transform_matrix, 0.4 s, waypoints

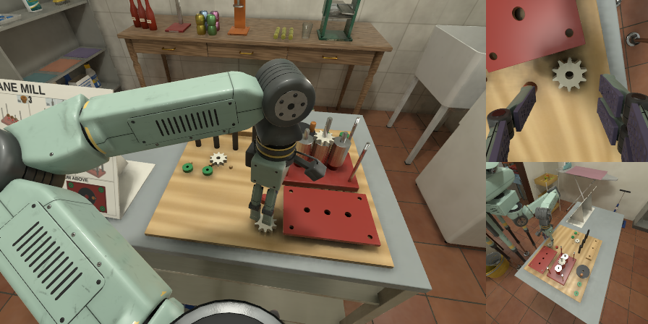R 506 -113 98, 0 0 -100, -83 56 0, 66. Base. Head -10 45. Camera 236 -14 494, 70 -12 -70, -17 -99 0
matrix: -0.558 -0.830 -0.001 0.506 -0.830 0.558 0.001 -0.113 -0.001 0.001 -1.000 0.098; gripper: 0.066
base: 0.000 0.000 0.000
head: -0.168 0.781

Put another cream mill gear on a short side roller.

matrix: -0.561 -0.828 0.001 0.502 -0.828 0.561 -0.003 -0.113 0.001 -0.003 -1.000 0.032
